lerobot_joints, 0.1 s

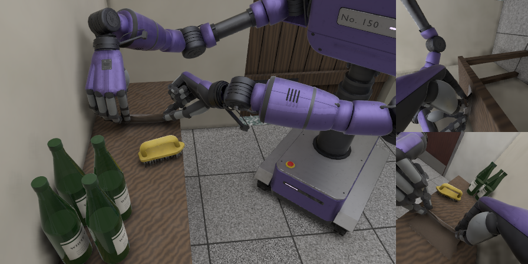R joints 69 42 -16 70 70 -93 -39, 916 -597 56, -2 1 -100, 71 71 0, 0, tips 26 69 218, 38 91 220, 7 89 218, -22 88 213, -48 92 191. L joints 91 -11 -83 60 107 -32 -103, 798 -477 51, 56 -61 -55, 73 69 -2, 0, tips 27 -69 217, 29 -95 219, 12 -79 109, -18 -75 98, -39 -73 89. Torso joints 205. Camera 1427 183 748, -58 -48 -66, -63 77 0
{"right_j1.pos": 68.9, "right_j2.pos": 41.9, "right_j3.pos": -15.6, "right_j4.pos": 69.8, "right_j5.pos": 69.8, "right_j6.pos": -93.4, "right_j7.pos": -39.3, "right_grip.pos": 0, "right_thumb_x.pos": 26.4, "right_thumb_y.pos": 69.3, "right_thumb_z.pos": 218.2, "right_index_x.pos": 37.5, "right_index_y.pos": 90.6, "right_index_z.pos": 220.5, "right_middle_x.pos": 6.7, "right_middle_y.pos": 89.0, "right_middle_z.pos": 218.4, "right_ring_x.pos": -21.7, "right_ring_y.pos": 88.3, "right_ring_z.pos": 212.7, "right_little_x.pos": -48.1, "right_little_y.pos": 91.5, "right_little_z.pos": 190.8, "left_j1.pos": 90.9, "left_j2.pos": -11.2, "left_j3.pos": -83.4, "left_j4.pos": 60.4, "left_j5.pos": 106.8, "left_j6.pos": -32.4, "left_j7.pos": -103.4, "left_grip.pos": 0, "left_thumb_x.pos": 26.6, "left_thumb_y.pos": -68.9, "left_thumb_z.pos": 217.2, "left_index_x.pos": 28.5, "left_index_y.pos": -95.0, "left_index_z.pos": 219.1, "left_middle_x.pos": 11.8, "left_middle_y.pos": -78.5, "left_middle_z.pos": 109.2, "left_ring_x.pos": -17.9, "left_ring_y.pos": -75.4, "left_ring_z.pos": 97.5, "left_little_x.pos": -39.0, "left_little_y.pos": -73.4, "left_little_z.pos": 88.8, "t1.pos": 205.2}

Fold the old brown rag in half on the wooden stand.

{"right_j1.pos": 68.3, "right_j2.pos": 40.6, "right_j3.pos": -16.2, "right_j4.pos": 69.4, "right_j5.pos": 68.7, "right_j6.pos": -91.2, "right_j7.pos": -39.5, "right_grip.pos": 0, "right_thumb_x.pos": 27.8, "right_thumb_y.pos": 88.0, "right_thumb_z.pos": 212.4, "right_index_x.pos": 35.8, "right_index_y.pos": 79.4, "right_index_z.pos": 216.4, "right_middle_x.pos": 6.9, "right_middle_y.pos": 87.9, "right_middle_z.pos": 217.7, "right_ring_x.pos": -21.6, "right_ring_y.pos": 89.0, "right_ring_z.pos": 212.7, "right_little_x.pos": -47.7, "right_little_y.pos": 91.6, "right_little_z.pos": 190.6, "left_j1.pos": 91.4, "left_j2.pos": -10.0, "left_j3.pos": -85.6, "left_j4.pos": 59.6, "left_j5.pos": 111.5, "left_j6.pos": -31.4, "left_j7.pos": -107.0, "left_grip.pos": 0, "left_thumb_x.pos": 27.6, "left_thumb_y.pos": -78.9, "left_thumb_z.pos": 214.2, "left_index_x.pos": 30.5, "left_index_y.pos": -86.0, "left_index_z.pos": 216.1, "left_middle_x.pos": 11.7, "left_middle_y.pos": -78.6, "left_middle_z.pos": 109.2, "left_ring_x.pos": -17.5, "left_ring_y.pos": -75.3, "left_ring_z.pos": 97.3, "left_little_x.pos": -38.2, "left_little_y.pos": -73.3, "left_little_z.pos": 89.0, "t1.pos": 206.3}
